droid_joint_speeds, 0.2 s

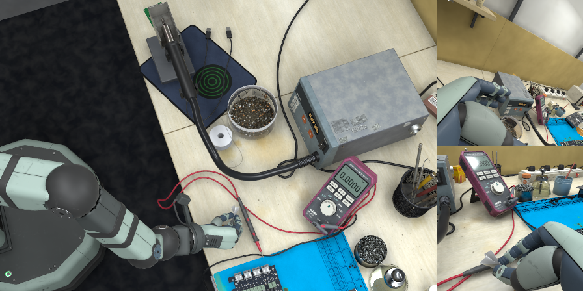R joints 107 29 -18 84 -38 30 29, 587 -402 39, 51 52 -68, 71 -70 0, 0, tips 13 32 104, 14 44 105, 6 36 59, -8 34 53. L joints 143 46 27 104 -18 -17 23, 543 105 382, -7 -97 -23, -99 4 14, 81, tips 13 10 103, 18 -89 104, 3 -89 105, -11 -90 102. Torso joints 679. Camera 461 -758 1355, 11 37 -92, 94 -33 -3

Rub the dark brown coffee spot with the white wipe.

[0.00, 0.00, 0.00, 0.00, 0.00, 0.00, 0.00, 0.99, 0.000, 0.000, 0.000, 0.000, 0.000, 0.000, 0.000, 0.000, 0.000, 0.000, 0.000, 0.000, 0.00, 0.00, 0.00, 0.00, 0.00, 0.00, 0.00, 0.00, 0.000, 0.000, 0.000, 0.000, 0.000, 0.000, 0.000, 0.000, 0.000, 0.000, 0.000, 0.000, 0.000]
